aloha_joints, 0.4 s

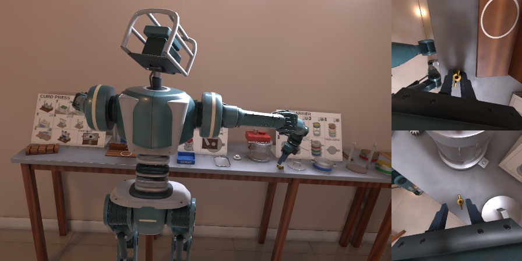R joints 53 86 -78 55 -58 69 -91, 344 -662 56, 19 24 -95, 76 -65 -1, 43. L joints 79 34 -110 117 -111 72 161, 340 103 13, 0 0 -100, 96 -29 0, 18. Torso joints 404. Base. Camera -962 -107 690, 94 -5 -35, -2 -100 8
[1.378, 0.588, -1.914, 2.040, -1.932, 1.250, 2.815, 0.16, 0.930, 1.509, -1.363, 0.959, -1.016, 1.196, -1.580, 0.39, 0.404, 0.000, 0.000, 0.000]

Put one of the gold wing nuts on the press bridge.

[1.398, 0.596, -1.900, 2.060, -1.910, 1.268, 2.817, 0.08, 0.930, 1.509, -1.363, 0.960, -1.015, 1.196, -1.580, 0.39, 0.404, 0.000, 0.000, 0.000]
